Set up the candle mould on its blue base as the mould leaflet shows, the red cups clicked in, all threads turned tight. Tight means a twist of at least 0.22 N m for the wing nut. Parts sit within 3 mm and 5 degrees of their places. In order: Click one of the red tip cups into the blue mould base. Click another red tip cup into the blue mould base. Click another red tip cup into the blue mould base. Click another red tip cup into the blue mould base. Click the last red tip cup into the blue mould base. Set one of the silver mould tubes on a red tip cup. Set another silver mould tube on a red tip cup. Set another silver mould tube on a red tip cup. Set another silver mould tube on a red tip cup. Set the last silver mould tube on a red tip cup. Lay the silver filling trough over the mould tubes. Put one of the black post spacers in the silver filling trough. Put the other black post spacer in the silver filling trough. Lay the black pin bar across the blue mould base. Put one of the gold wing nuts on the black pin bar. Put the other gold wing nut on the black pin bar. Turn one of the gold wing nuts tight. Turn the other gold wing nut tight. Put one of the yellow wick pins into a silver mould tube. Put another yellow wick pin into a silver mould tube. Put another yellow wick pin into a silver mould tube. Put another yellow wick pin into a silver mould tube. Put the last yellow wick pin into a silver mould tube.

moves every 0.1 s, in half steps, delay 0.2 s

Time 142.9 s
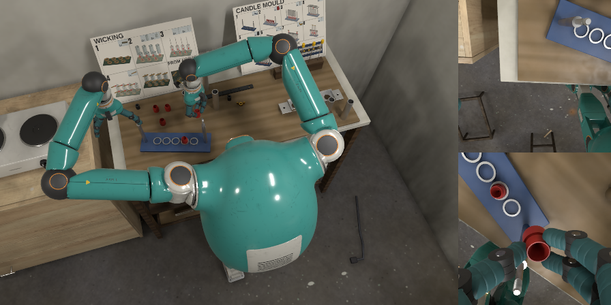C562 R467786446500600500553500585011t500486645i512515647m488513646e542712455 L402768422500600500597500526126t500575645i512426647m488426647e384726352

R493594489e474538504
R498596498e479544508
R502582500
R500552500
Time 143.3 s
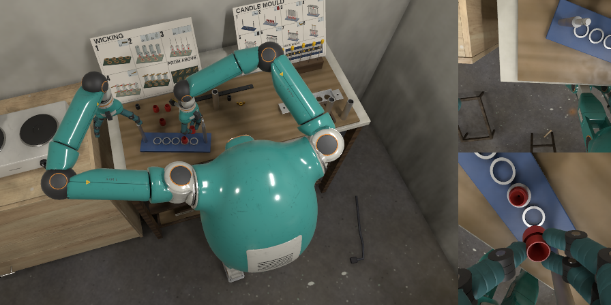C562 R463804440500600500553500585011t500486645i512515647m488513646e532718453 L403768423500600500597500526126t500575645i512426647m488426647e384726352

R500528500
R500512502
R500504500
hold
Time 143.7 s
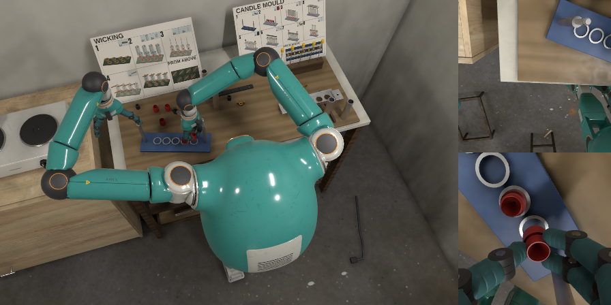C562 R463814440500600500553500585011t500486645i512515647m488513646e530725454 L402768423500600500597500526126t500575645i512426647m488426647e384726352

hold
hold
R498506498504500494500i500485494m500488495
R494514496511500489500
R494516496509500491500
